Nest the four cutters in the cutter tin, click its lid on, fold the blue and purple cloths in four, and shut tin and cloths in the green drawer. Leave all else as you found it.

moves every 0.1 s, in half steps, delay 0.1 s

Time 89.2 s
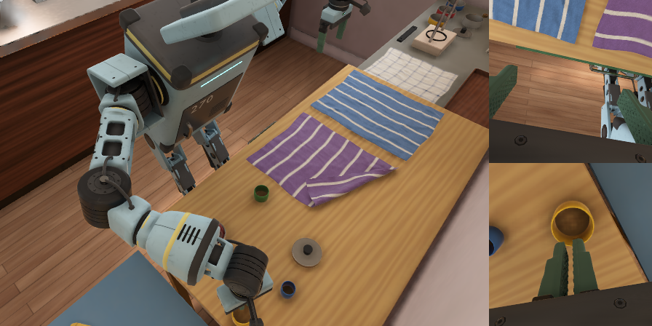C550 R503699309500600500411500454007e433635341 L575650508500600499432499427110e550607581

hold
hold
R497518494
R496538490
R496552493
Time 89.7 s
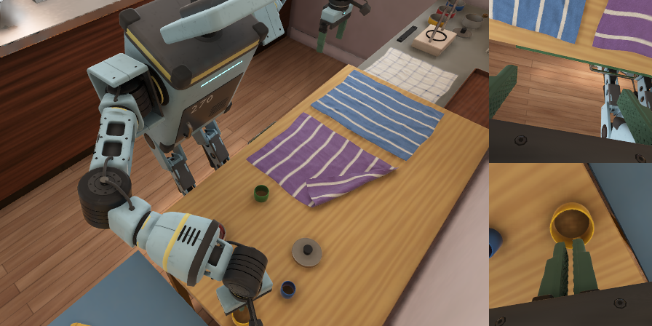C550 R502703308500600500411500454007e434637341 L575650508500600499432499427110e550607581

R499554496
R500550500
R500540500
R500522500
R500508500500500500526
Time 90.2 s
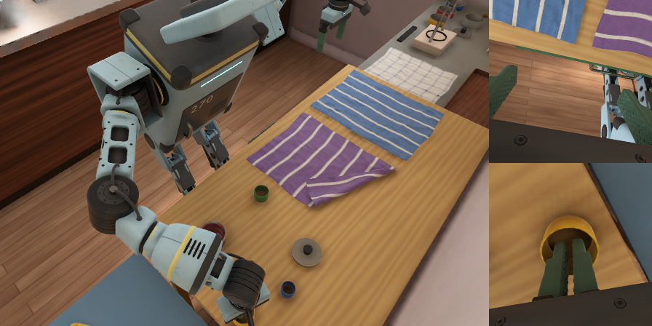C550 R502715307500600500411500454007e435642341 L575650508500600499432499427110e550607581

hold
hold
R500500500500502500500
hold
hold
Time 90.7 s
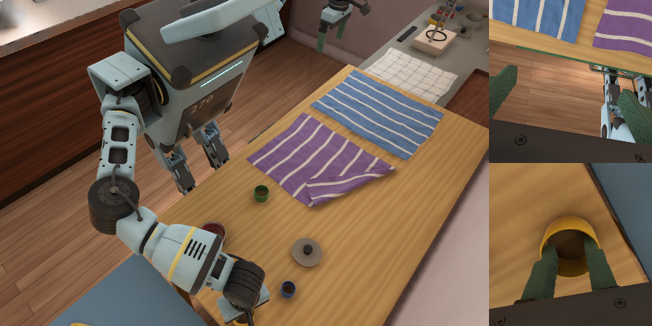C550 R502715307500600500411500455030e435642341 L575650508500600499432499427110e550607581

R500478500
R500454503
R494432517
R483430538
R470452565e445466499
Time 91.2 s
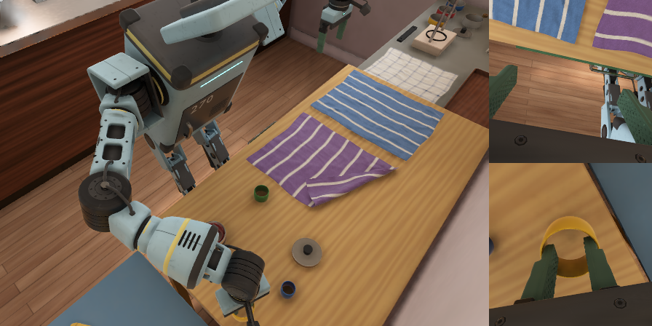C550 R501702311500600500411500455030e430636341 L575650508500600499432499427110e550607581

R462484589
R458500599
R455504601
R455502601
R456502600
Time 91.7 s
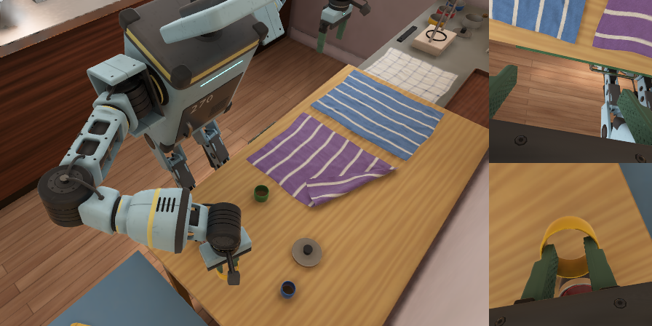C550 R489700337500600499411500455030e413634342 L575650508500600499432499427110e550606581

R458504599e460496507
R461504593
R469502575
R478502550
R489500524
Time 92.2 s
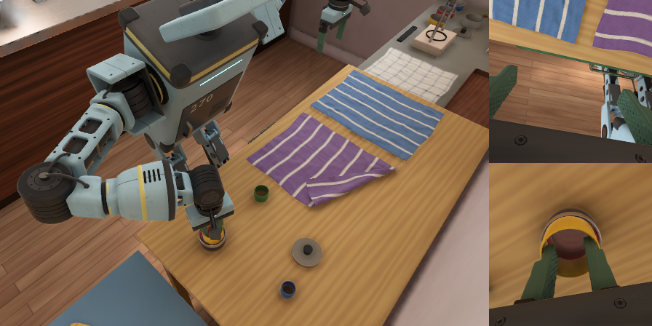C550 R480701359500600499411500455030e406634343 L575650508500600499432499427110e550606581

hold
hold
hold
R501500501500498500500
R501502501
